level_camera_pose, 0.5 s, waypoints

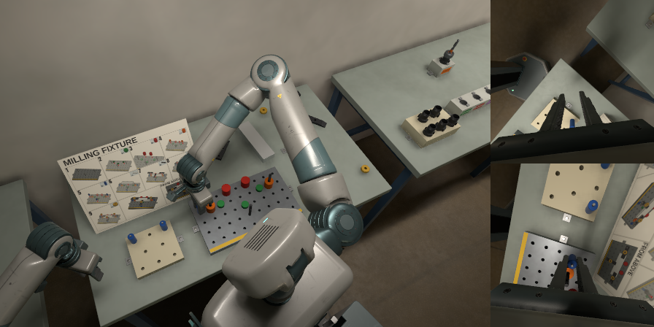R -120 1062 509, 0 100 0, -59 0 81, 21. L -402 978 256, 0 100 0, -97 0 24, 36. Base. Camera 1136, 3 83 55, 100 -4 0
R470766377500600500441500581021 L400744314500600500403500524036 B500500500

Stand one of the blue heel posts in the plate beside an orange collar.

R470770377500600500441500581000 L400745314
